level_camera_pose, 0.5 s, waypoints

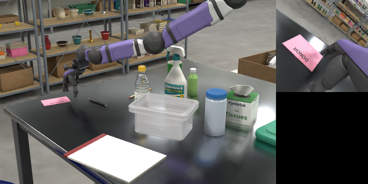R -327 658 1812, -4 100 -5, -60 1 80, 80, tips 15 0 122, 24 95 122, 6 95 123, -9 32 78, -18 32 70. Base. Camera 705, 0 34 94, 100 1 0
R418664703496600495440501580080t500500500i500500500m500500500r500500500l500500500 B500500500

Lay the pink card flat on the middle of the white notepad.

R415665695487598486447505584080r500500499l500500501
